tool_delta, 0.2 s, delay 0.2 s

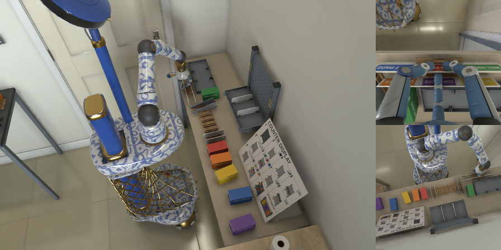R -135 1369 1406, 0 100 1, 31 -1 95, 20, tips 0 -18 146, 16 9 147, -16 9 146. Base. Camera 2217, -6 79 61, 100 8 0

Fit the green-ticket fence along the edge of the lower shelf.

R500500509500500500499t500501500i500500500m501500500 B500500500
